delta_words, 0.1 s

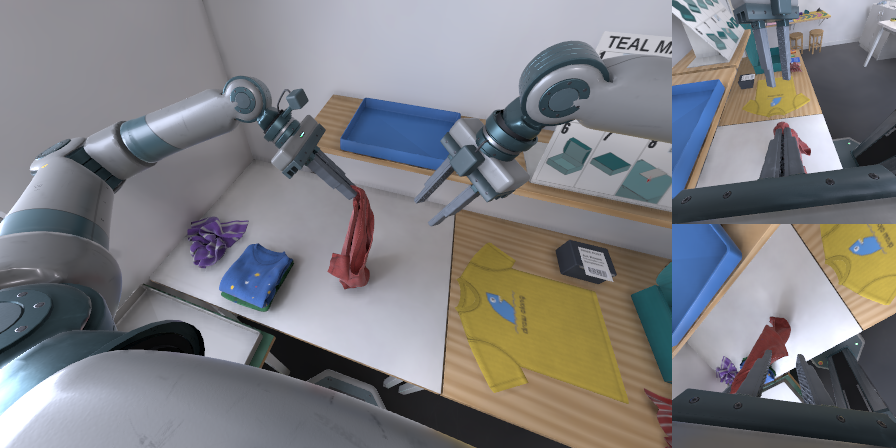R 188 373 327, -27 96 11, 37 20 -90, 45. L 31 378 382, 72 65 -24, -31 0 -95, 3. Base. Head 18 52. Camera 1593, 0 79 61, 100 0 0

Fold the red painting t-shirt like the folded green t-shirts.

R right 8 up 3 near 4 tipaway 1 ccw 5 L left 2 up 5 tipaway 0 close 3 B500500500
